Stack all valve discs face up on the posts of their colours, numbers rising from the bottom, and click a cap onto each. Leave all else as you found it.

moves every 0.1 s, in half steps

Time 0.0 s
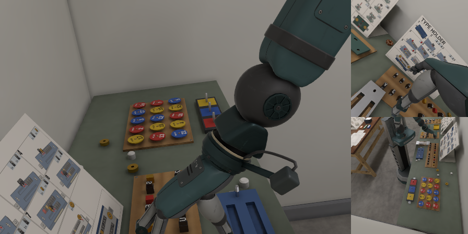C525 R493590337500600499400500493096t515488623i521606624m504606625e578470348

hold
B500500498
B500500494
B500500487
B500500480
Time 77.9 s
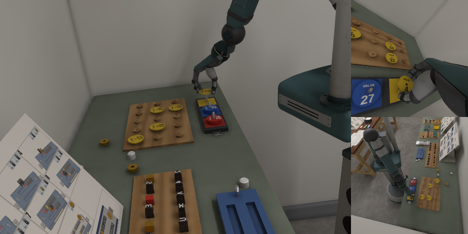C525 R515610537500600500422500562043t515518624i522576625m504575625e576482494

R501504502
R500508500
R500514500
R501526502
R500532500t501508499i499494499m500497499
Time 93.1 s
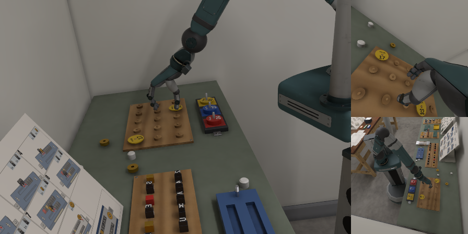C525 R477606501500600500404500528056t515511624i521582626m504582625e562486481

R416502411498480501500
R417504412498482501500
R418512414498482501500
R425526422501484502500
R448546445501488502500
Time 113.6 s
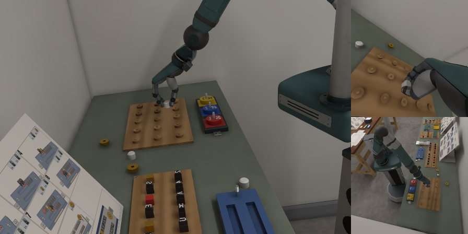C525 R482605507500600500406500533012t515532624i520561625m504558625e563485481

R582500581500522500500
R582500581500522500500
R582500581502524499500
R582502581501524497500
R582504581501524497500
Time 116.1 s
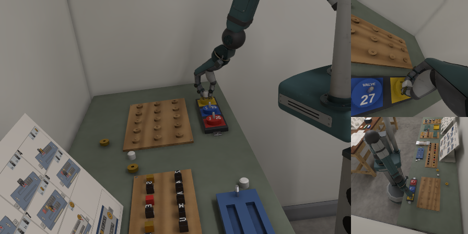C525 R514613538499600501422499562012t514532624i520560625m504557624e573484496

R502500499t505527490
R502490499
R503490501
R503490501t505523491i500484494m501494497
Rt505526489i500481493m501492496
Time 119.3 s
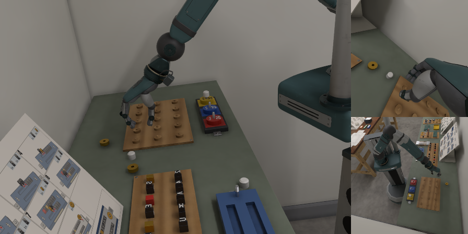C525 R460604468501600500400501504035t515522624i521572625m504572625e553491468

R450546429499488503500
R470562455498492501500
R489566481
R501556497
R500538500
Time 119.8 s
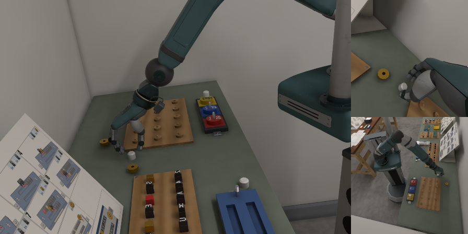C525 R453618458500600500400500497035t515522624i521572625m504572625e543502464

R500524500
R500514500
R503506501500500500500
R503502501
hold
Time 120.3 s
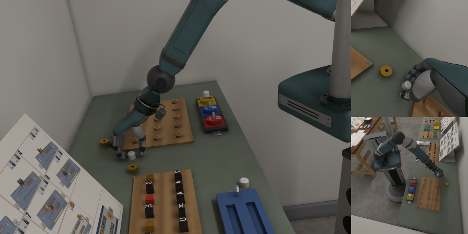C525 R453622458500600500400500497035t515522624i521572625m504572625e542504464

hold
R500500504
R501500506t500506500i500495500m500496500
hold
R501502502t500505500i500495500m500496500
Rt500505500i500495500m500496500
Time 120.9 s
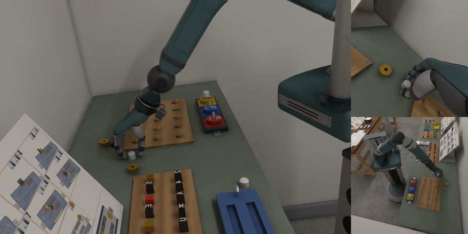C525 R453622459500600500400500498025t515527624i521567625m504568625e542504465

Rt500504500i500495500m500496500
Rt500504500i500495500m500496500
Rt500505500i500494500m500496500
Rt500500499i500500499m500496501
Rt500499499i500500499m500495500
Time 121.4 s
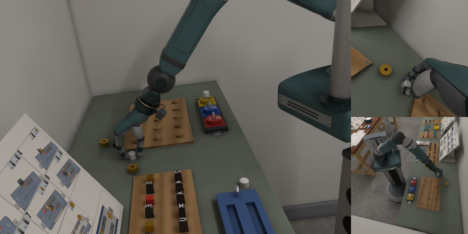C525 R453622459500600500400500498016t515531625i521563626m504562625e542504465

R500500500m500495500
Rm500494500
R500494500t501504500i500499500m500499500
R500486500t501510498i500495499m501499499
R500468500t501512497i500494498m501498498
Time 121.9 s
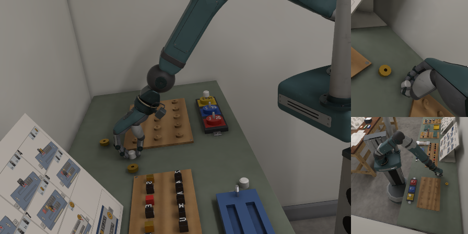C525 R453621459500600500400500498015t515531624i521562625m504558626e542504465

R502446503500502500500i500493498m501496498
R513426513t500512496i499492497m500495497
R530420526500506500500t501514496i499491497m500494497
R551440546500510500500
R569468564500512500500t501516495i500490497
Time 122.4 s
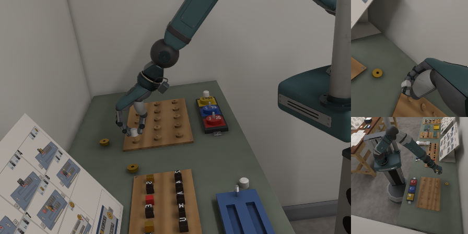C525 R459605464499600500400499502013t515532624i521562625m504558625e553492467

R577488573502514499500t501519493i500488496m500494497
R578496575501516497500t501521492i499487495m500493496
R578500575499516498500
R579502576500518500500t502520493m501493497
R580502578502518499500
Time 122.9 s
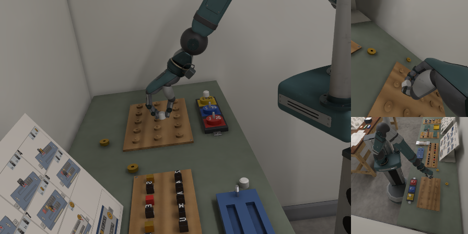C525 R479603482499600500401499516012t515533624i521562625m504558625e565483473

R580500578501518497500
R579500576501520497500
R579500576500522500500
R578500579500522500500
R579502581502524499500
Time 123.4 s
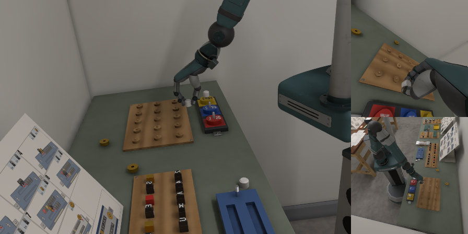C525 R500603501499600500406499534012t515533624i521562625m504558625e575478478

R580506578501524497500
R574510572501524497500
R555518556502518499500
R533526536502510499500
R516520518t502517494i500488496m500494497
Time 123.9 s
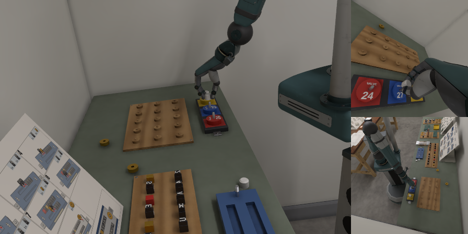C525 R515607515500600500413500549012t515533624i521562625m504558625e579477483

R505508509500502500500t501513496i500491497m500495498
hold
hold
R501500502
hold
hold
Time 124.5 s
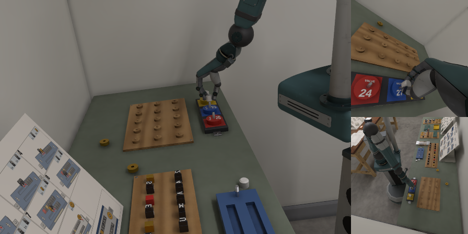C525 R516608516500600500413500550013t515532624i521562625m504558625e579478484

R501502502
hold
R500500500500500500500
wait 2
R500504500t502516495i499489497m501494498
R500508500t502517494i499489496m501494497
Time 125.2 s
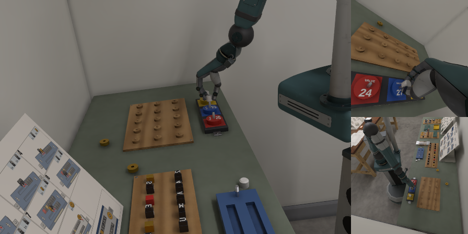C525 R516608516500600500413500550013t515532624i521562625m504558625e579478485

R499510498
R499512498
R500516500
R500518500
R500518500
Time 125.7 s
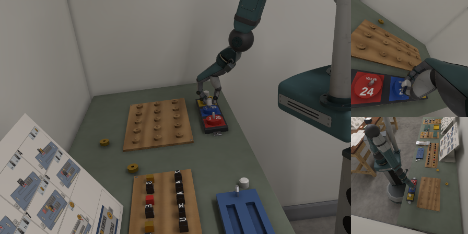C525 R516612516500600500413500550012t515533624i521562625m504558625e575480486

R502516499
R502516499t502519494i500488497
R502518499t502521492i500486495m500493497
Rt503524491i499485495
R502512499t503525490i499484494m500493498
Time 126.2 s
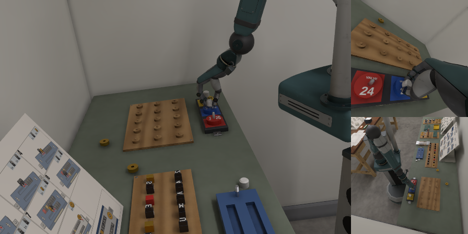C525 R516613516499600500414499550011t515532624i522561625m504557624e574481487

R502500499
R502488499
R502488499
hold
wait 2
R499492498t502513496i499491497m500496498
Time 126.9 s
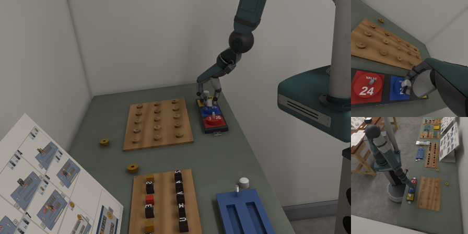C525 R516613516500600500414500550012t515533624i522562625m504558625e575480487

R499494498t500501500i500500501m500499500
Rt500498500i500502500m500502500
Rt500497500i500504500m500504500
Rt500491499i500510499m500509499
R502496499t501490500i499510500m500514500
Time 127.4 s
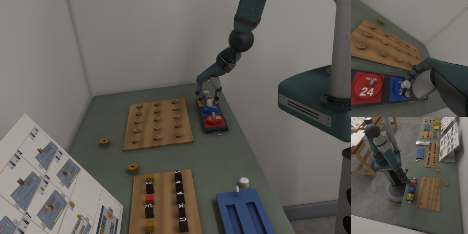C525 R516612516500600500413500550026t515526624i523569625m504565625e575480486

R502476492500498500500t501494500i499505500m500509500
R504456479500494500500i499500500
R507456446500488500500t500501500
R508472413500480500500
R507488395499474498500
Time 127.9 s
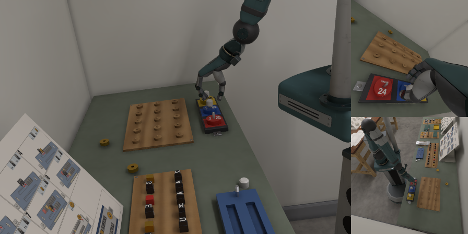C525 R517604504500600501408499540034t515522624i521571625m504572625e584475479

R502496391499472498500
R491500389500470500500
R481500388498468501500
R481500383497468499500
R486500380497466499500
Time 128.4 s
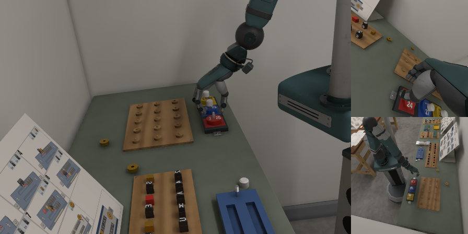C525 R514603476500600501401500514034t515522624i521571625m504572625e585473471

R495500375498464501500
R503502372498464501500
R511502372497464499500
R519500372497464499500
R527500374497464499500
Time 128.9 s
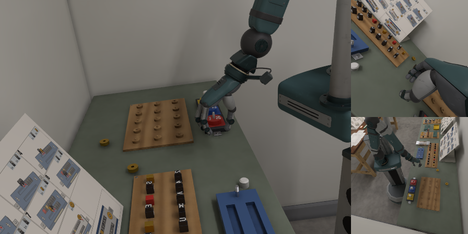C525 R516603446500600501402500482034t515522624i521571625m504572625e585473463

R533500377497464499500
R538502381497466499500
R542508388497468499500
R539526397497470499500
R531546409497474499500
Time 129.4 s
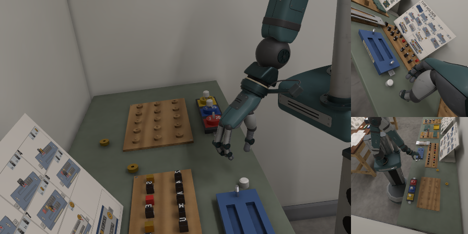C525 R525607420500600501411500455034t515522624i521571625m504572625e585474454

R517564439497484499500
R507570470
R505558490
R504540495
R503524498
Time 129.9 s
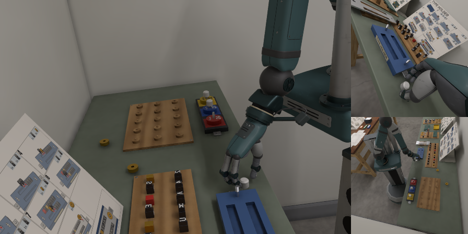C525 R526620414500600500413500451034t515522624i521571625m504572625e571483444

R500514500
R500508500
hold
Ri500501501
Ri500502501
hold
R501510506503500498500
R500512507t500504500i500497501m500495500
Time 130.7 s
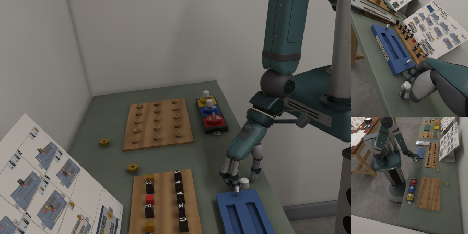C525 R526621414499600499413499451033t515522624i521570625m504571625e569484443

R500514507
Ri500496500m500495500
Rt500503500i500495500m500495500
R502516508504500495500t500503500i500495500m500495500
Rt500503500m500495500
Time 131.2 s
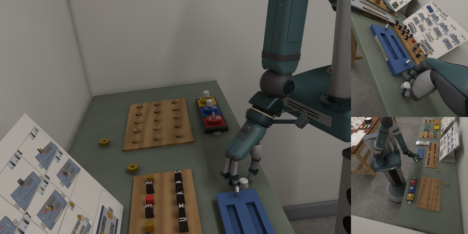C525 R525621413499600499413498451022t516528624i522567626m504563625e569484443

Rt500503500i500494500m500495500
Rt500503500m500495500
Rt499499501i499493500m501500500
Rt499498500i499492499
Ri499491499
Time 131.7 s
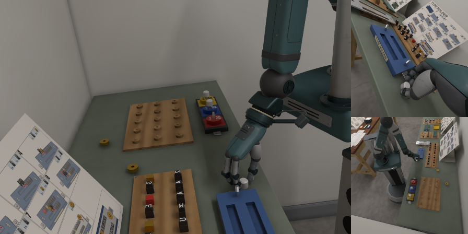C525 R526621414499600499413499451020t515527625i521563626m504561626e569484443

R506512510i500490499
R498492504i500494500
R499468503500500500500t500501500
R499442505498502501500t501509498i500496498m500497499
R494422525500508500500t502514497i499494497m500496499
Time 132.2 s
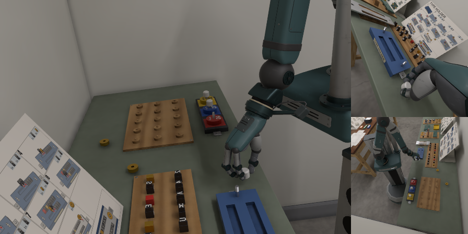C525 R526614415500600500412500452015t515528624i521557626m505560625e574480446

R487420548500514500500
R473442575500522500500t501512497i499491497m500496499
R461472591502528499500t501514496i500489496m500495498
R464494587502526499500t502516495i499487495
R472500573502522499500t502518494i499487494m500494497
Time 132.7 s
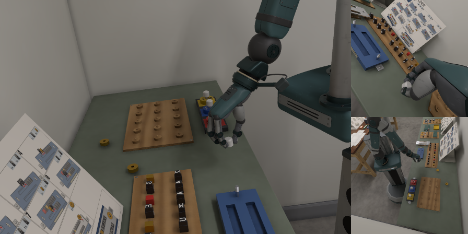C525 R519604433500600500404500470013t515530624i521557625m504559625e585474458

R479500566502518499500t502520494i499485494
R481500565503518501500t503522493i499484494m500493497
R484500566501518502500
R486502567501518502500
R488500566502518499500i499485493
